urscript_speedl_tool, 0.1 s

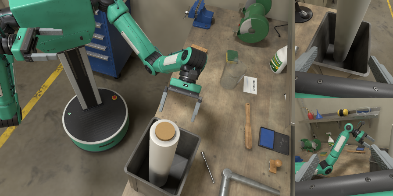R -299 495 554, 99 7 9, 9 -3 -100, 110. L 107 694 404, -29 58 -76, -93 0 36, 109. Camera 1046, 0 83 56, 100 0 0

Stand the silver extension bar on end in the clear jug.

speedl(in_tool([0.000, 0.000, 0.000, 0.00, 0.00, 0.00]), a=5) # right
rq_move(0) # right
speedl(in_tool([-0.133, -0.108, -0.006, 0.31, -0.04, -0.25]), a=5) # left
rq_move(95) # left
